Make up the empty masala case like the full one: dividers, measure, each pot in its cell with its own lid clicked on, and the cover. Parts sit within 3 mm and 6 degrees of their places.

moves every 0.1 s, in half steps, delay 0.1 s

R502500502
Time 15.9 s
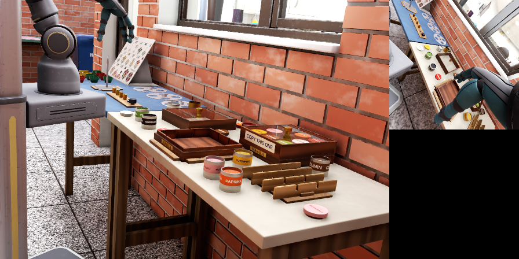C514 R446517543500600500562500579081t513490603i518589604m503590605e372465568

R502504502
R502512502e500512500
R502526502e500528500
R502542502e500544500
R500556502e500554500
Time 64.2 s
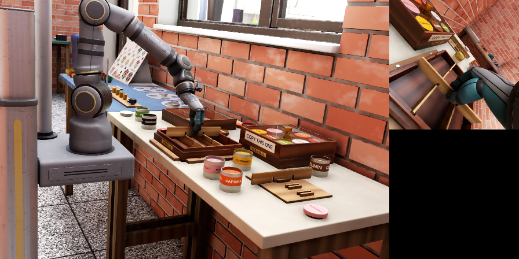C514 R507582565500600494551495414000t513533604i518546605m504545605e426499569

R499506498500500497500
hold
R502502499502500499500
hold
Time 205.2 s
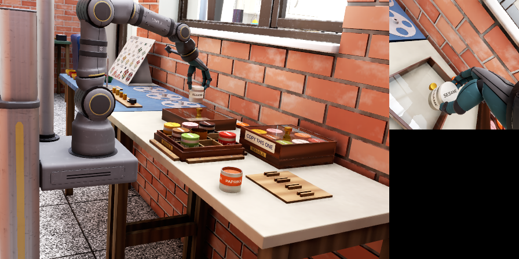C514 R509557625500600500585500553044t513509604i518566605m503565605e428499559

R534500362500552500500
R528500361498552501500
R524502359498552501500
R521502359498554501500
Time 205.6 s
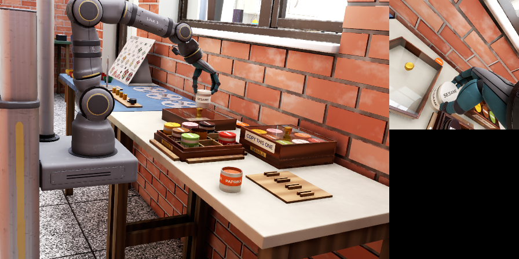C514 R514557604500600501596500527044t513509604i518566605m503565605e422500556

R519502358498554501500
R514502359498554501500
R511504359497552500500
R509506358499552498500
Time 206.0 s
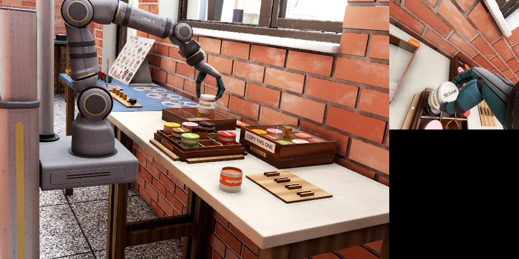C514 R517558581499600501600501498044t513509604i518566605m503565605e417501556

R507508360499552498500
R505510364498550501500
R504514372498548501500
R503528395498536501500
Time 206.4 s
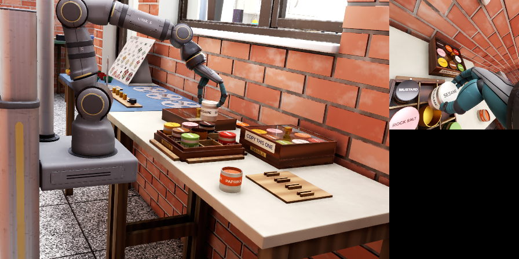C514 R518559559500600501595500470044t513509604i518566605m503565605e415501557

R504542419498524501500
R504550452
R502548476
R501536492499502498500
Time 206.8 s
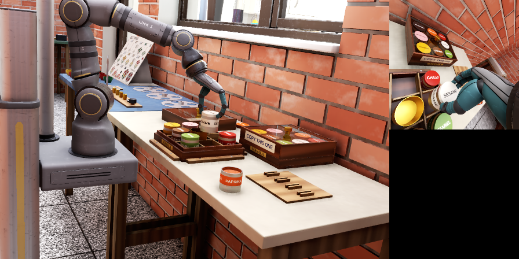C514 R518564544499600500589501455044t513509604i518566605m503565605e418501558

R502524499
hold
R500506500
hold
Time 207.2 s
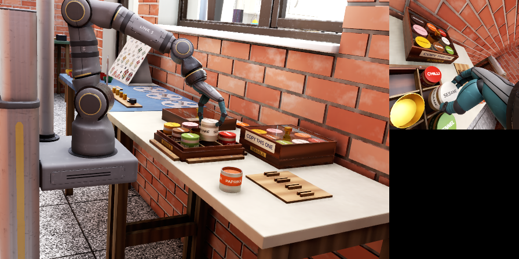C514 R519569543500600500589500454044t513509604i518566605m503565605e419500559

hold
hold
R504518502500502500500
R505536504502506499500
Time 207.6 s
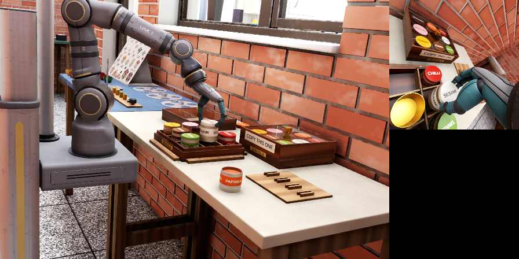C514 R518570543500600500589500454044t513509604i518566605m503565605e419500559

R504552502
R504552502
R503540500
R500528500
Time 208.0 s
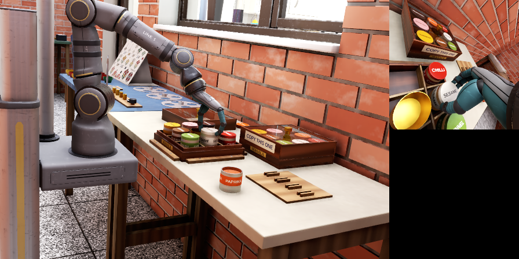C514 R519578544501600500588500452044t513509604i518566605m503565605e423500559

R501514502
hold
hold
hold
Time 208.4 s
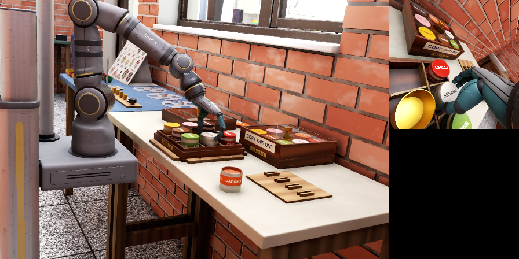C514 R519579544501600500588500452047t513508605i517567606m503566605e423500560

Rt501522496i499487498m501491498
R502498499t500508500i499496500m501497500
Rt500499500i500501500m500501500
R502496499t500499500i500501500
R500488500t500499500i500502500m500502500
R501478502t500498500i500502500m500502500
R504462509t500495500i500505500m500506500
R508452521498498501500t500494500i500508500m500508500
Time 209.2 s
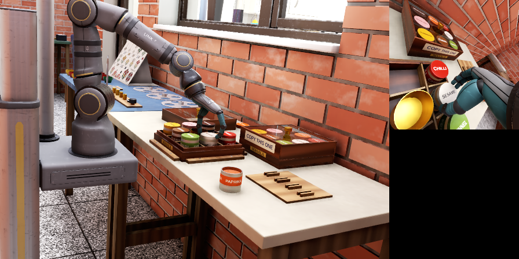C514 R519577544501600500588500452051t513506605i518570606m503569605e423500559

R520456550500494500500t500496500i500506500m500507500
R531468577500490500500t500499500
R539480606500488500500
R545488624500486500500
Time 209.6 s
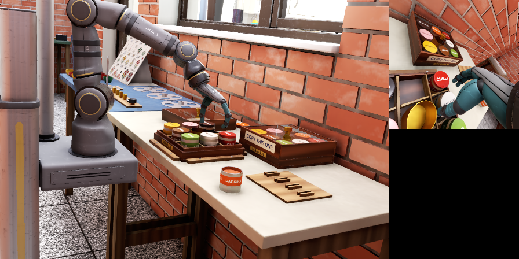C514 R522571552501600500589499455062t513501605i518576606m503576605e422500559

R550492633500486500500
R551494634500486500500
R549498636500486500500
R549498636503486500500
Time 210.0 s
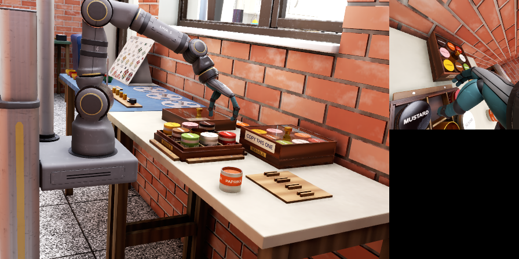C514 R530569575500600499593499462062t513502605i518576606m503576605e433499561

R549500636503486500500
R551500634502486499500
R551500634502486499500
R549502636502484499500
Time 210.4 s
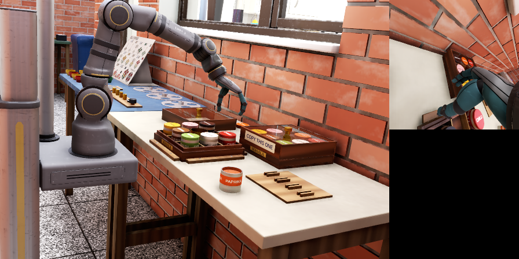C514 R537569593500600500595500468062t513502605i518576606m503576605e443501564

R549504636502484499500
R549506636500484500500
R551510634500486500500
R550514633500486500500
